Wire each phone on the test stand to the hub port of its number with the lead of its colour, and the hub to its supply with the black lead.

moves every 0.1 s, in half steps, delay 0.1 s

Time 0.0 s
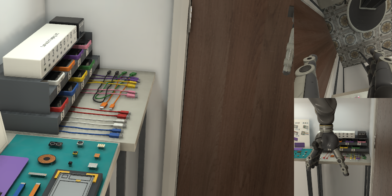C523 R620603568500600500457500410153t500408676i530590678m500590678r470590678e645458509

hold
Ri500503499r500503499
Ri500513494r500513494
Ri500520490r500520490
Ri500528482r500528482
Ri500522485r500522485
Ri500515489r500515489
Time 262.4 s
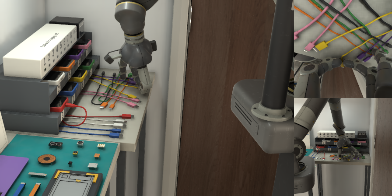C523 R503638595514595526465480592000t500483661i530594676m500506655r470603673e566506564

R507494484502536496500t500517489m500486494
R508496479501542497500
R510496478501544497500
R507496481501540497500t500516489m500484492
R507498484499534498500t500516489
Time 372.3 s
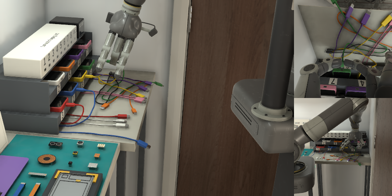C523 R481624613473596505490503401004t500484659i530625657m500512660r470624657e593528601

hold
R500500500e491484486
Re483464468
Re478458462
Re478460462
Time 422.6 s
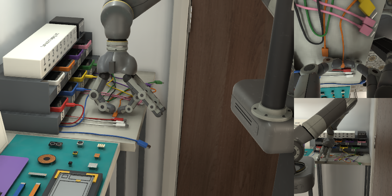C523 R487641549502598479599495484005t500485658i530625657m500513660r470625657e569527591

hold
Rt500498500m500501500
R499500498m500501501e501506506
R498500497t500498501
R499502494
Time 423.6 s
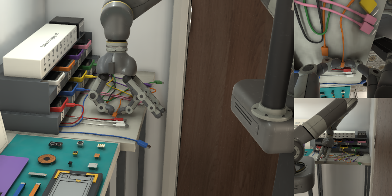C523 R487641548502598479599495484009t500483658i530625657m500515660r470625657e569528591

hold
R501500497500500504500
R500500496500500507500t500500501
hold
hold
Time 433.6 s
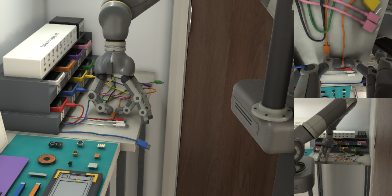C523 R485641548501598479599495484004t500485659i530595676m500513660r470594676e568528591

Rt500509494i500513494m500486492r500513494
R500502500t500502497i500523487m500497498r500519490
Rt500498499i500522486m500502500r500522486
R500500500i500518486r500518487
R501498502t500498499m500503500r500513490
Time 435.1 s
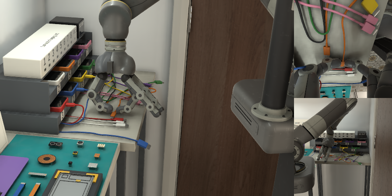C523 R486641549502598479599495484008t500483658i530625657m500514660r470625657e568528591

hold
Rt500504500m500496500
Rt500505500
Rt500505500m500495501
Rt500503498i500499501m500495498r500499501
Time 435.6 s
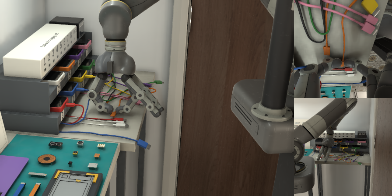C523 R486641549502598479599495484005t500485659i530625657m500513661r470625657e568528591

Rt500508495i500495504m500486492r500495504
Rt500514491i500493506m500478485r500493506
Rt500516490i500493506m500475483r500493506
Ri500492506r500492506
Rt500516489i500492506r500492506
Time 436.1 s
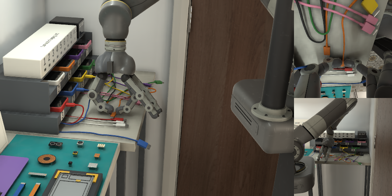C523 R486641549502598479599495484004t500485659i530618663m500513661r470618663e568528591

Ri500492506r500492506
Ri500492505r500492505
R500502500i500492505r500492505
R500504500i500493504r500493504
R500506500i500492504r500493504
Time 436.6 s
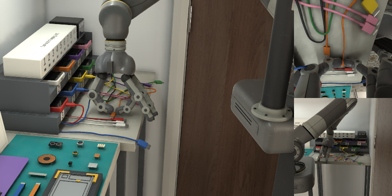C523 R486641549501598479599495484004t500485659i530606671m500513661r470606671e568528591

R500508500
Ri500494503r500495502
Ri500494502
Ri500495502r500497501
Rr500496502
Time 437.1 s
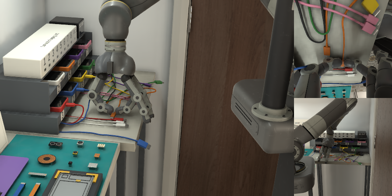C523 R486641549501598479599495484004t500485659i530596676m500513660r470598675e568528591

hold
hold
hold
hold
hold
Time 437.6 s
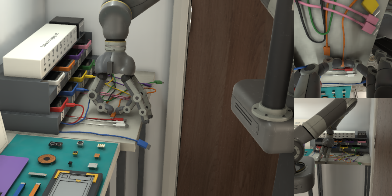C523 R486641549501598479599495484004t500485659i530594676m500513660r470595677e568528591

hold
hold
hold
hold
hold
R503502501
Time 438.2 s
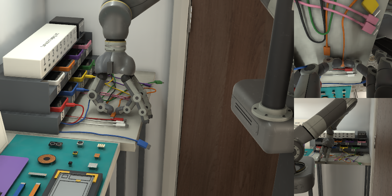C523 R486641549501598479599495484004t500485659i530594676m500513660r470594677e568528591

R503496501
R502488499
R499480498498502501500
R499476494500506500500
R500474488499508498500
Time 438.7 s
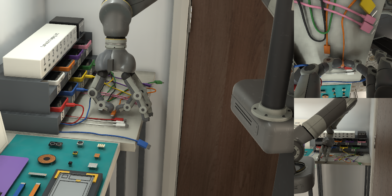C523 R486638548501598479598495483004t500485659i530594676m500512661r470594677e569526590

R500480488499506498500
R500492496
hold
hold
hold
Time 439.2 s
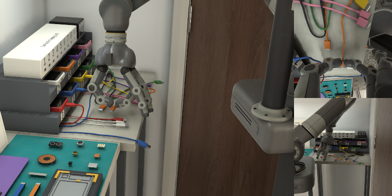C523 R486635547501598479598494479004t500485659i530594676m500512661r470594677e570524589

hold
hold
hold
hold
hold
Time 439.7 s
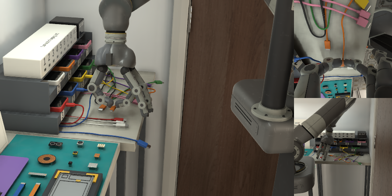C523 R486635547501598479598494479004t500485659i530594676m500512661r470594677e570524589

R500498500500502500500
R498488501498516501500
R496478500498532501500
R494468501498546501500
R490460504496556500500
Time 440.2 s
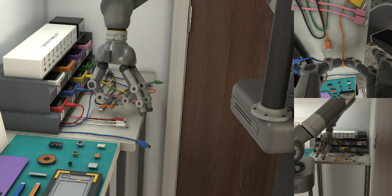C523 R485631547497597478593495463004t500485659i530594676m500512661r470594677e573520588

R488454510494566501500
R482454521495574503500
R474456538499580506500
R464462556500580507500
R460472565501572506500
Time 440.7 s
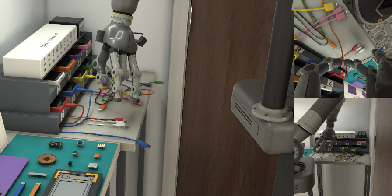C523 R479619553479596483548495412004t500485659i530594676m500512661r470594677e581508579

R462482567503560505500
R463488558505550504500
R466492547507542500500
R467496535509532499500
R473500524509524499500
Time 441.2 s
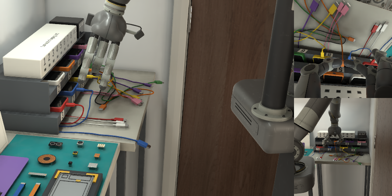C523 R468615569472596499499499400004t500485660i530594676m500512661r470594677e575505571

R485502514506514499500
hold
hold
hold
Ri500508497m500476484r500509495
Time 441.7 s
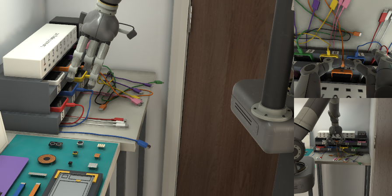C523 R465616572473596505490502401004t500485660i530594676m500512661r470594677e573506569

Ri500514493r500514492
Ri500514492r500514492
Ri500513492r500513492
Ri500513491r500513491
Ri500513491r500513491
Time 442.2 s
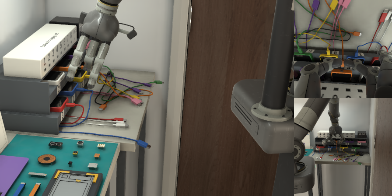C523 R465616572473596505490502401004t500485660i530611667m500512661r470611667e573506569

Ri500512490r500511492
Ri500509492r500508493
hold
hold
hold
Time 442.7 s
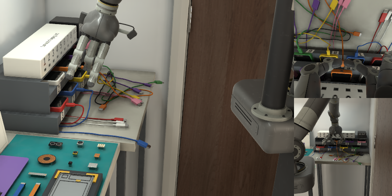C523 R465616572473596505490502401004t500485660i530622659m500512661r470624657e573506569

Re494492483
Re491486468
Re490486466
Re490488469
Re490488469
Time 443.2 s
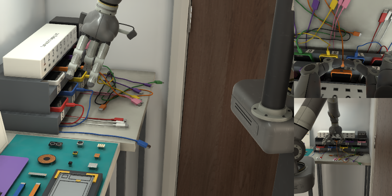C523 R465616572473596505490502401004t500485660i530622659m500512661r470625656e571503562

hold
hold
hold
hold
hold
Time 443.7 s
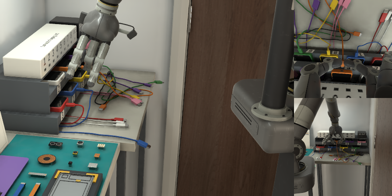C523 R465616572473596505490502401004t500485660i530622659m500512661r470625656e570502560

R488500503500496500500
R476498508500490500500
R478498507
R486500504
R491500501
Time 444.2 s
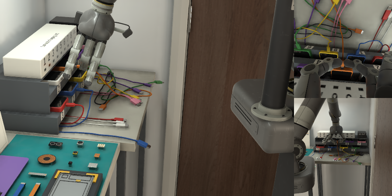C523 R461616573473596504495502400004t500485660i530622659m500512661r470625656e568504562

R493500500501500502500
R496498500501500513500
R497498499502502525500
R500498500502504534500
R500498500504504540500
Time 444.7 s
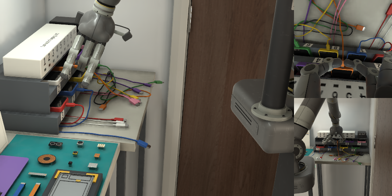C523 R460616573461592505493502400004t500485660i530622659m500512661r470625656e573501561

R500498500505502542500
R501498497504502540500
R500498496503502536500
R498498497502502529500
R498498497502502518500
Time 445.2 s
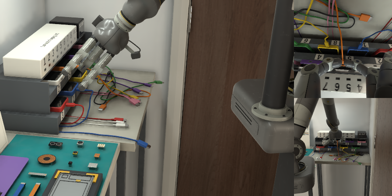C523 R460615573431572509489502401004t500485660i530622659m500512661r470625656e576496552

R497498499
hold
hold
hold
hold
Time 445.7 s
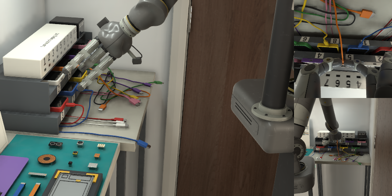C523 R460615572427568510488502401004t500485660i530622659m500512661r470625656e576496551

R493500500t500505497i500502498m500495497r500499501
R490500499t500510493i500499501m500486492r500497503
R486500500t500516490i500495504m500479486r500494505
R484502501t500517489i500493506m500476484r500493506
R481500500i500492506r500492506
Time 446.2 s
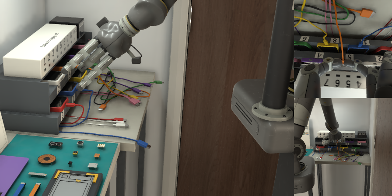C523 R459615573428568510488502401004t500485659i530618663m500513660r470621659e575496551

R481500500i500494505r500492506
R483502499i500495503r500492506
Ri500495503r500492505
Ri500497502r500492505
Rr500492505
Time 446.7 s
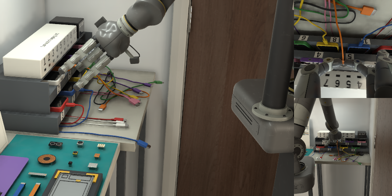C523 R458615573428568510488502401004t500485659i530604673m500513660r470610668e575496551

Rr500492504
Rr500492504
R488502500t500513493i500502499m500481489r500495503
R494500499t500504498i500501500m500493497r500502499
R500500500t500499500i500499500m500501500r500505497
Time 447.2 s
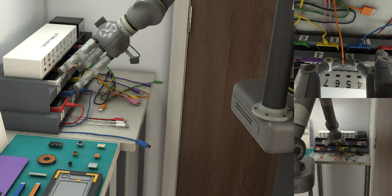C523 R458615573427568510488502401004t500485659i530606672m500513661r470600673e575496551

R502500499t500498500m500502500
Rt500496500m500504500
R506496499t500495500m500505500
R510488501501500497500t500496499i500512493r500510494
R513478499501502487500i500519487r500514492
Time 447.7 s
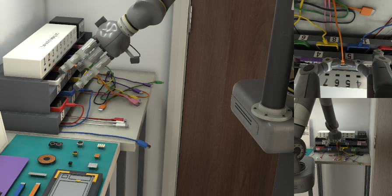C523 R459614572428568510489502401012t500482659i530599676m500517661r470605670e577495550

R518472498501504476500i500517489r500512493
R525470494498510466500i500517487r500510493e525488491
R533470493496516460500r500507494e512488471
R545474481484530460500i500507494e504488457
R563488472468554468500i500505496e506488461
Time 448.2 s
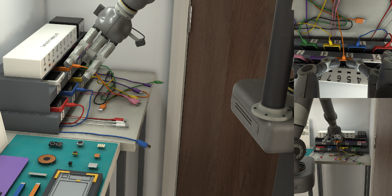C523 R467607571449585514480504402015t500480658i530621660m500518661r470622659e582492545

R575498469457574477500i500503497e512488471
R577504468454582484500r500501499e518490477
R570508465458586489500i500501499
R564510462463590490500i500504496
R557512462471590492500
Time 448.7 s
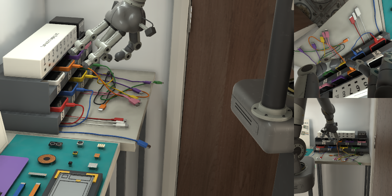C523 R487607563472596506419480445015t500480658i530621660m500518661r470624657e588488537

R546516464479584492500i500504496
R537516465483580492500i500504496
R529516470489574490500i500503497
R522516472494570490500
R518518472496572486500
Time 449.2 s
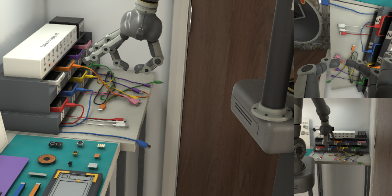C523 R498611554484598507404483521015t500480658i530622660m500518661r470625657e588488532

R514520473496576482500i500503497
R509526473496580479500
R503532475495586477500
R500538477495588477500i500503497
R496542482492582479500
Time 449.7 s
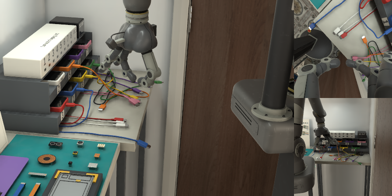C523 R501619546509599506445500584015t500480658i530621661m500518661r470625657e573493534

R494542487491574482500
R492538491491562486500i500503497
R493532493492550491500
R495522496493538493500i500503497
R496514498495526496500i500503497
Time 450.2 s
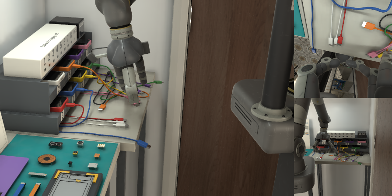C523 R500629543523597489504510599015t500480658i530619662m500518661r470625657e560501539

R499508498497512499500i500506494
hold
hold
hold
hold
